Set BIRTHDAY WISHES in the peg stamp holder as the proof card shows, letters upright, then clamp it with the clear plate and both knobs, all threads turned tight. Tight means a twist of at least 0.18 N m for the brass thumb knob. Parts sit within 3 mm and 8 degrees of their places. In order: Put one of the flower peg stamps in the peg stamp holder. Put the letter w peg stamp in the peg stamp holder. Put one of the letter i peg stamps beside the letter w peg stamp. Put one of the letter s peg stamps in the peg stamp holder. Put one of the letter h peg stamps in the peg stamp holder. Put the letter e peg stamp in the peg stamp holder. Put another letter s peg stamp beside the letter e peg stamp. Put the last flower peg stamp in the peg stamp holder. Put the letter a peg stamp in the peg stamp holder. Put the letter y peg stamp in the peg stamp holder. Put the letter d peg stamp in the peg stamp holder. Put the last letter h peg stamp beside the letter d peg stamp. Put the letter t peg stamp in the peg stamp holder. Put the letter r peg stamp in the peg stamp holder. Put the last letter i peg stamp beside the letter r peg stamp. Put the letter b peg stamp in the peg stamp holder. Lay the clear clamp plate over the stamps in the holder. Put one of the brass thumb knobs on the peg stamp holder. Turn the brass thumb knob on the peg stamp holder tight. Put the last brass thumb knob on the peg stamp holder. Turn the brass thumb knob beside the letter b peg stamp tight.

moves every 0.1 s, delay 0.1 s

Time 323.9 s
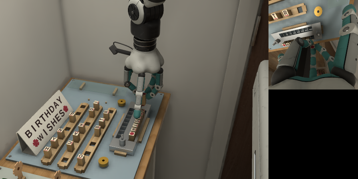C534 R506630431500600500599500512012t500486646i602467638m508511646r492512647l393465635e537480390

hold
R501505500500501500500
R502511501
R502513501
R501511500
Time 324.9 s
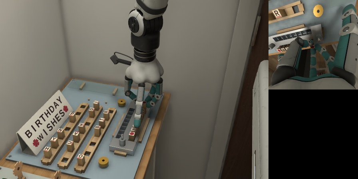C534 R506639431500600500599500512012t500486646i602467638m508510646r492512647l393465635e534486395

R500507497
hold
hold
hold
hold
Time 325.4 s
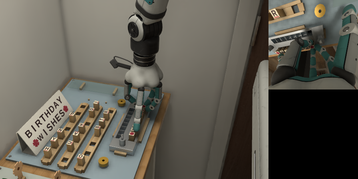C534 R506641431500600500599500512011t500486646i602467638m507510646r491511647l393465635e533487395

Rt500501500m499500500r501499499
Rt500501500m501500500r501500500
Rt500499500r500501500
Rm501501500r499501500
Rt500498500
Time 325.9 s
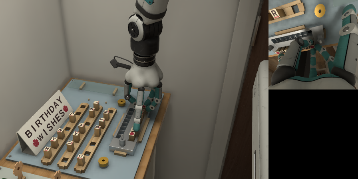C534 R506641431500600500599500512013t500485646i602467638m508510646r491512647l393465635e533487395

Rm501502500r499501500
Rt500498500i501500500m501503500r498502500
Ri506498496m502504501l497499497
Ri508497494r499502500l495499496
Rt500499500l495499495
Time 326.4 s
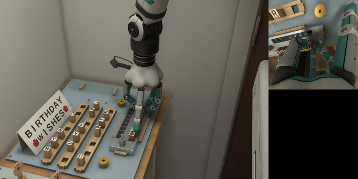C534 R506641431500600500599500512019t500482646i607466635m510514646r489514647l392465633e533487395

R501497500i504498496m501501500l496499496
R501492499i504499496m501501500
R500486499
R500480499500497500500
R497479497500486500500i502499498
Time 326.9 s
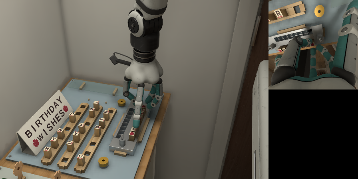C534 R506636431500600500599500513021t500482646i609465633m511515646r489515647l388464629e535483393

R492482493500470500500l499500500
R486488489500458500500
R481494487500451500500i504499496
R476498484500448500500
R472499481499448500500
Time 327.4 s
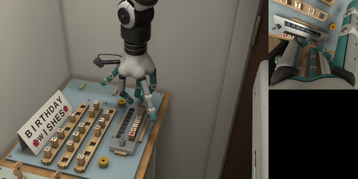C534 R497631425500600501563499578021t500482646i609465633m511515646r489515647l387464629e533480387

R470499479499448500500i502499498
R468499478500448501500
R467499477500448501500
R466499476500448500500i504499496
R467499477500447500500
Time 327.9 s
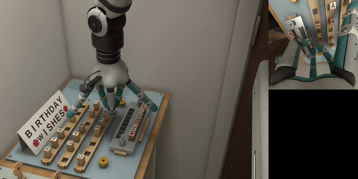C534 R479630413500600500472500596021t500482646i608465633m511515646r489515647l387464629e524482380

R468499478499447500500
R470499481499448501500
R473500482500448501500
R478502484500449500500
R482505487500450500500
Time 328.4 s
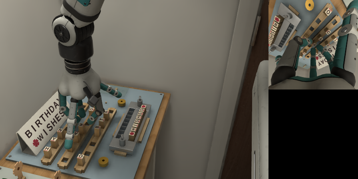C534 R464631403500600500405500531021t500482646i609465633m511515646r489515647l387464629e516486374

R488510492499459500500
R494514496499475501500
R498515498500488501500
R500515499
R501513500
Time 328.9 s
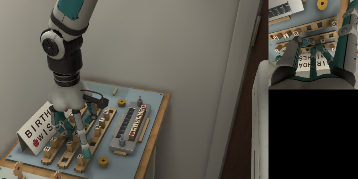C534 R460638400500600500401500488021t500482646i609465633m511515646r489515647l387464629e511491374

R501510500
R501506500
hold
hold
hold
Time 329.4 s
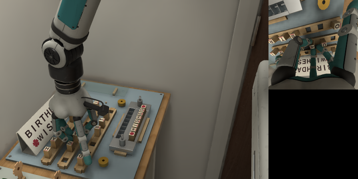C534 R460642400500600500401500489021t500482646i609465633m511515646r489515647l387464629e510493375

Rt500503500i504498496m498497500r503497500
Rt500505500m497496500r504496500
hold
Rt500502499i503499497m498498499r502497498l501500501
Rt500503498i501500500m498498498r502496497l503501503
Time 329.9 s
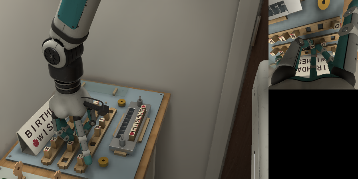C534 R460641400500600500401500489013t500486647i610464632m508511647r492512647l387464629e510493375

Ri499501501m498498499r502496498l504501504
R501496500t500504499i498501502l505501504
R501492500i497501503
R501486500t500503499i497501503l502501502
R501480500i498500501l504501503
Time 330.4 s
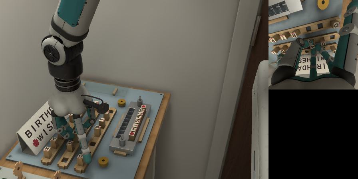C534 R460638400500600500401500489011t500487646i607465634m507510646r492512647l393465634e511491374

R503477502500502500500
R507478505500508500500l502501501
R514482511500519500500l502501501
R524489518499533500500i504499497l502501501
R533496526499543500500
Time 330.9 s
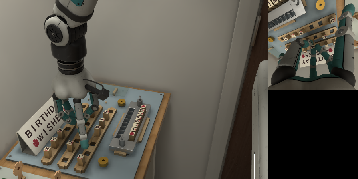C534 R465629405500600500401500517011t500486646i602466638m507510646r492512647l397467637e518484375

R540499532500547499500
R543499534500548499500
R544499534500548500500
R541500532500547500500
R536502528500545499500
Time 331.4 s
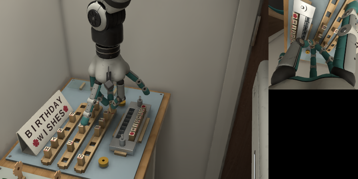C534 R487629422499600499450500587011t500486646i606465635m507510646r492512647l398467638e529481384

R527503521501537499500
R517502512501524500500
R508501505501512500500
hold
R501499500
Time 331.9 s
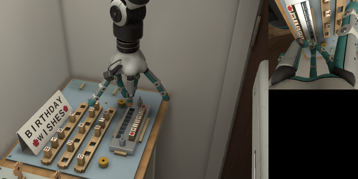C534 R495630429500600500488500599011t500486646i606465635m507510646r492512647l398467638e532482388

hold
hold
R501505500500501500500m498498498
R501510500500503500500
R501512499
R501511499m499499499
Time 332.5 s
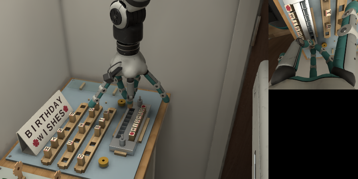C534 R495633429500600500490500600011t500486646i606465635m507510645r492512647l398467638e531484390

R501510499
R501509500
R501508500
R501508500
R500508500
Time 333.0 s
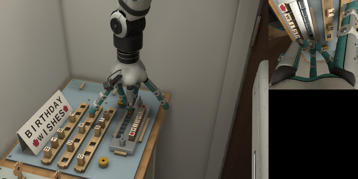C534 R495639429500600500490500600011t500486646i606465635m507510645r492512647l398467638e529487392

R500507500
R501504499
Rm499500500r502496498
hold
hold
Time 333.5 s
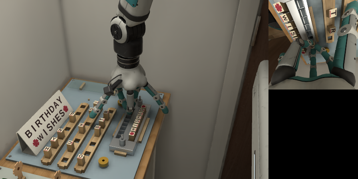C534 R495641429500600500490500600011t500486646i606465635m507510645r492512647l398467638e528489393

Rt500502499r501497499
Rt500501500m499500500r501499500
Rt500499500m501500500r500501500
Rm501501500
Rt500499500r499501500
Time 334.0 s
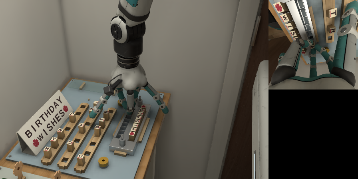C534 R495641429500600500490500600012t500486647i606465635m507510646r491513648l398467638e528489393

Rt500499500m501502500r499501500
Rt500497500m502503500r498502500
Rl499500500
Ri503499497l494498496
Rt500499500i505499496m501502501r499501499l492497494
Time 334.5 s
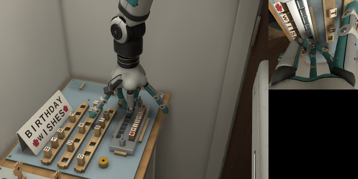C534 R495641429500600500490500600018t500483647i606465635m509513645r490515647l397467637e528489393

R501498500t500499500i504499496m501502501l493497494
R501495500i506498494l495498495
R501490500i504499496l497499497
R500484499i506498494l498499498
R499480498l498500499
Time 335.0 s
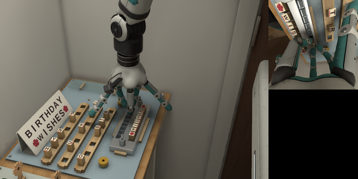C534 R495638429500600500490500600021t500482647i608465634m510515646r489515646l389464630e529486391

R493480494i506498494l499500499
R485483489i504499496
R473490482i504499496
R463495475
R455499469
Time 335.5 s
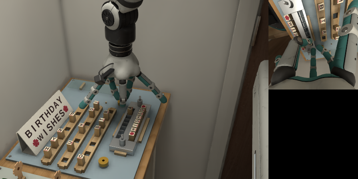C534 R486631423500600500490500600021t500482647i609465632m510515646r489515646l388464629e526483384

R450499467499499500500
R449499466
R449499466500499501500
R452500468
R458501471500499501500
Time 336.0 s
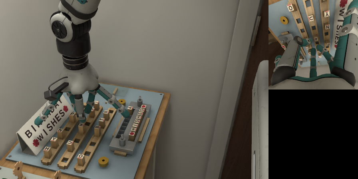C534 R459631405501600500489500599021t500482647i610465632m510515646r489515646l388464629e513489374

R467505478
R477509484
R488512492
R496514497
R500515500
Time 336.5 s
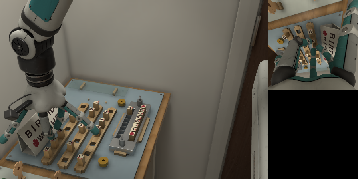C534 R445635396500600500488500599021t500482647i610465632m510515646r489515646l388464629e506495370

R501514501
R501510501
R502507501
hold
R501500500
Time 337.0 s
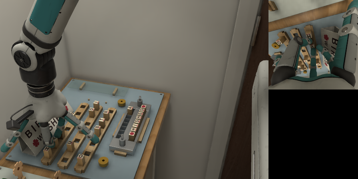C534 R445641396500600500488500599020t500482647i610465632m510515646r489514646l388464629e504499371

hold
hold
Rr499501501
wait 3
Rt500503500i503499497m499498500r501499500
Rt500505500m498496500r503497500
Rt500505500m497496500r503496500
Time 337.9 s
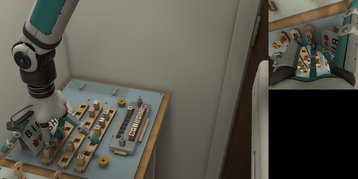C534 R445641396500600500488500599017t500484647i609465632m510513647r490514646l388464629e504499371

Rt500501499m499499499r501499499
Rt500503498i501499499m498498498r502497498l502501502
Ri500499500l504501503
R501498500t500504499i499500501l504501504
R501493500t500503499i498501501m499499500l504501504
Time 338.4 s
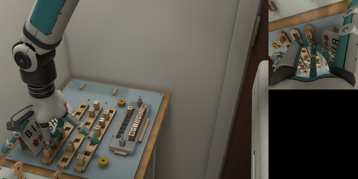C534 R445641396500600500488500599012t500486646i609464633m508511645r492512646l390464632e504499371

R501487500i498501502r501498499l504501503
R501479501l506502505
R503476502500497500500i497501503
R509477504499491500500i499500501r501497499l504501503
R518482508499482500500
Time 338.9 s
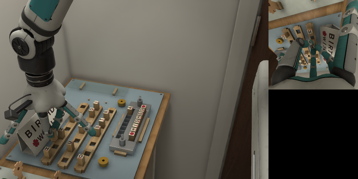C534 R447632397500600500482500598012t500487646i606466636m508510645r491513646l396466637e509492370

R529489514500470500500
R539495519500461500500
R547498523500458500500
R552499525500457500500
R553500524500458499500
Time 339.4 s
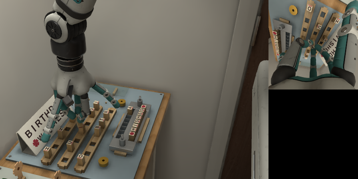C534 R467629407499600499425500566012t500487646i606465635m507510645r491512646l398467638e519484376

R551500524501459499500
R547500522501459500500
R543501520500459500500
R533502515500465500500t500502499m498499499
R521502510500476499500
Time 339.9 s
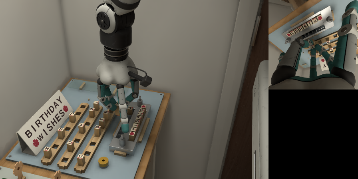C534 R491630418499600499400499499012t500487646i606465635m507510645r491512646l398467638e530480383

R511501505501487499500
hold
hold
hold
hold
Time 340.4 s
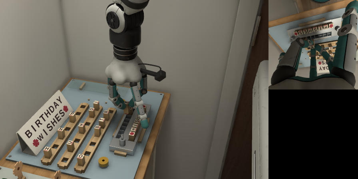C534 R493630419500600500401500488011t500487646i606465635m507510645r491512646l398467638e531479384

R501505499
R501511500500499500500
R500513500
R500511500500499500500
R501509499
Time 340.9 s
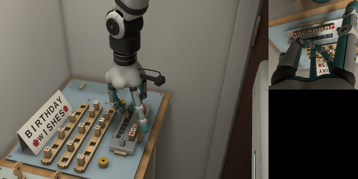C534 R493635419500600500401500486011t500487646i606465635m507510645r491512646l398467638e528483386

R501508500
R501508500500500501500
R501509499
R501508499
R501507499
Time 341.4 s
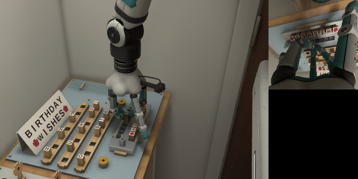C534 R493640419500600500401500486011t500487646i606465635m507510645r491512646l398467638e526486388

hold
hold
R501499500
hold
Rt500501499m500499499r502498499
